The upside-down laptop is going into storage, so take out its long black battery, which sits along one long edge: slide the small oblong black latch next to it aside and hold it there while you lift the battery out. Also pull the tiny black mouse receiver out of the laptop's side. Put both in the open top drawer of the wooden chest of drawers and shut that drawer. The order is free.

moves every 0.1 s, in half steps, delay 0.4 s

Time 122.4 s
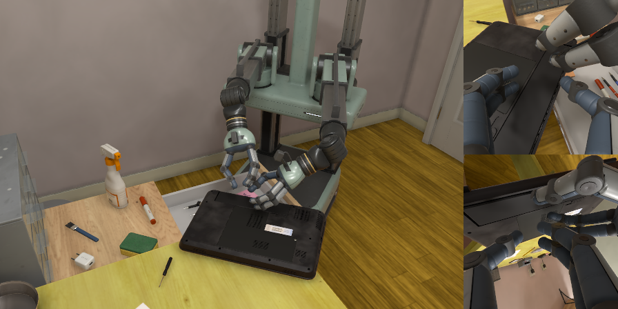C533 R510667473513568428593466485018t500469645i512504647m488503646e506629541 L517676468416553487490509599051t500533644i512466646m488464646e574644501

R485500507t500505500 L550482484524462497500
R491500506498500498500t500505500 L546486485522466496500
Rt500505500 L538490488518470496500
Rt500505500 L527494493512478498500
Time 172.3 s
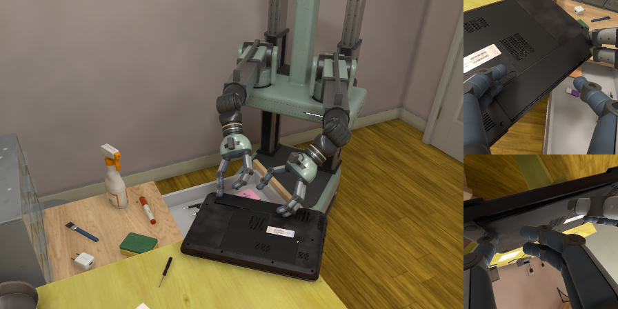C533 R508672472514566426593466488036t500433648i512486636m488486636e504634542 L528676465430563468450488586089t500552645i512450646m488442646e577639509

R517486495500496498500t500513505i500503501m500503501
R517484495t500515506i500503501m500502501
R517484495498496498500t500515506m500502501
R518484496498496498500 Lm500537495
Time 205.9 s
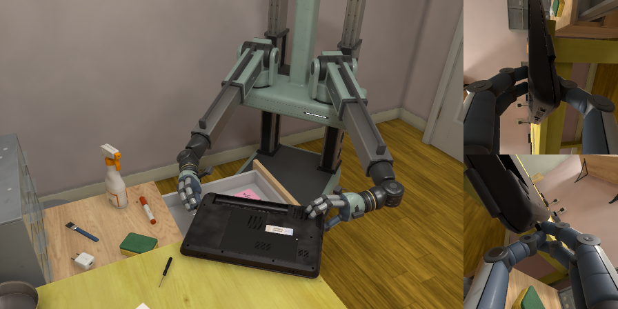C533 R473687470513497401451413496000t500499642i512508647m488499643e475684554 L555686456405512471511599504025t500521645i512479646m488479646e613675498

Rt500526481i500474485m500484490
R495498503t500514492i500486494m500492496
R489498504t500499500i500500501m500501501
R481498508t500497500i500502500m500503501
R473496509t500496500i500504500m500505500
R476486513507502503500t500489501i500511500m500511501
R483470518516506509500t500481502i500516500m500520503
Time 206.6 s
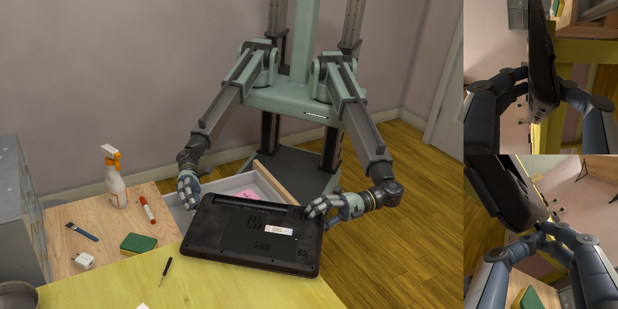C533 R473687471513497401451413496000t500498643i512507647m488499643e475683554 L555686456405512471511599504025t500521645i512479646m488479646e612675498

R492450522528508517500t500482502m500519503 Lt500462478m500531485
R504434528537512521500m500514502
R512426528544514524500
R524430528546514527500t500498500
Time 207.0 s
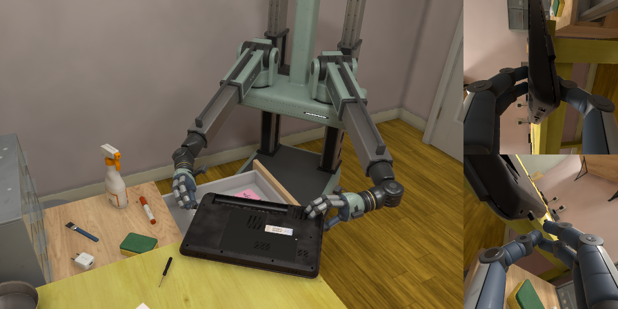C533 R469687472513498401451413496000t500494643i512511647m488503643e472683555 L555686456405512471511599504025t500521645i512479646m488479646e612675498

R536442525549512529500
R557462519551508529500
R575478516553506528500m500501500
R588490511555504528500
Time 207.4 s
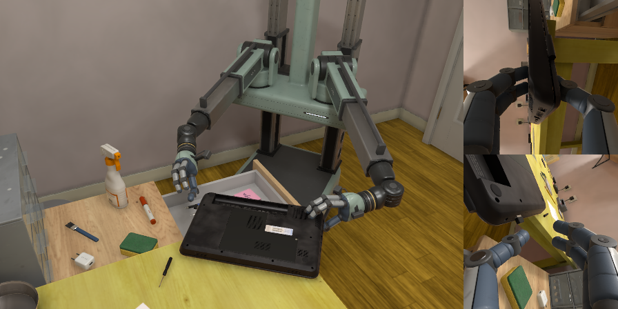C533 R470677476506520402461410479030t500476645i512524647m488523646e475666558 L555686456405512471511599504025t500521645i512479646m488479646e612675498

R592498510555504528500
R587508507548504527500
R578518503541504522500
R561536500529506514500
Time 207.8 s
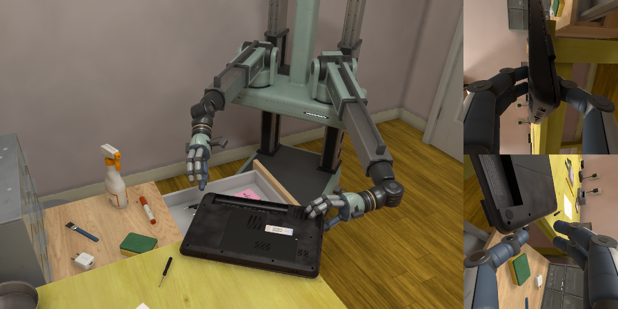C533 R480672479497547412474414456032t500475645i512524647m488523646e487646558 L555686456405512471511599504025t500521645i512479646m488479646e612675498

R546550495518506509500
R529560494
R519558494502504502500
R510548498
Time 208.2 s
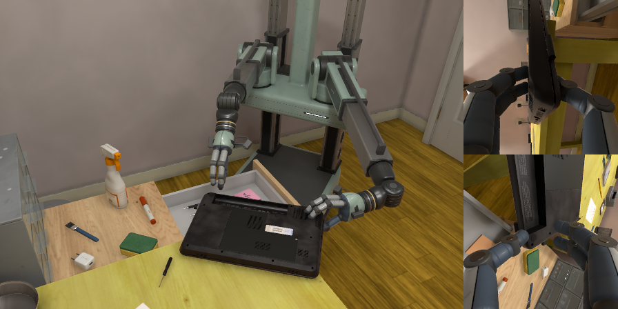C533 R494674480488567427484426435032t500475645i512524647m488524646e504636550 L555686456405512471511599504025t500521645i512479646m488479646e612675498

R504534499
R500520500
hold
R500502502
